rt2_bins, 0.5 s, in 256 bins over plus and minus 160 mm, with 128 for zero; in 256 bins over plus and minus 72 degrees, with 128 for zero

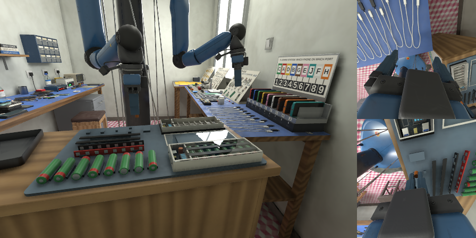R 385 -151 943, 0 -1 -100, 95 -32 0, 10. L 379 360 1008, 13 6 -99, 65 -76 4, 94. Base. Camera 926 -296 1102, -81 48 -33, 51 86 1

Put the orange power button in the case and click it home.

0 151 202 119 128 128 128 255 128 128 128 128 128 128 0 128 128 128
